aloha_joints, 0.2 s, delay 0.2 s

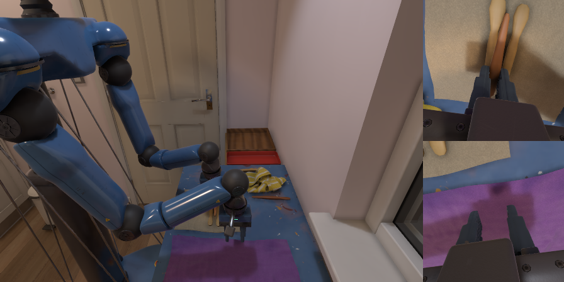R joints -11 16 98 0 -114 -79, 513 -134 884, 0 1 -100, 100 -1 0, 37. L joints -26 7 107 -2 -111 -66, 444 45 871, 7 0 -100, -100 1 -7, 13. Torso joints 685. Base. Camera 494 -612 1504, -7 87 -48, 100 6 -5
[-0.453, 0.128, 1.876, -0.031, -1.937, -1.143, 0.14, -0.185, 0.279, 1.714, 0.006, -1.995, -1.373, 0.40, 0.685, 0.000, 0.000, 0.000]

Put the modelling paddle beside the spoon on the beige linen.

[-0.466, 0.159, 1.801, -0.001, -1.957, -1.118, 0.10, -0.188, 0.278, 1.715, 0.005, -1.994, -1.372, 0.43, 0.685, 0.000, 0.000, 0.000]
